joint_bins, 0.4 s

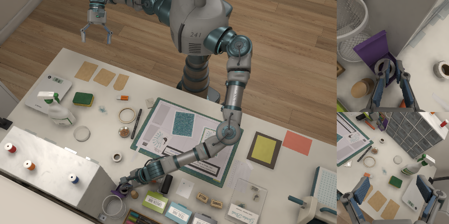R joints 29 72 19 143 -86 85 -9, 379 -273 356, 63 41 -66, 75 -52 41, 96. L joints 73 33 -82 65 -92 33 -6, 720 146 30, 54 -48 -69, -55 -82 14, 12. Torso joints 283. Base. Camera 806 540 1298, -34 -33 -88, -64 76 -4

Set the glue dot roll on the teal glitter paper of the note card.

128 128 128 128 128 128 128 255 128 128 128 128 128 128 128 22 128 128 128 128
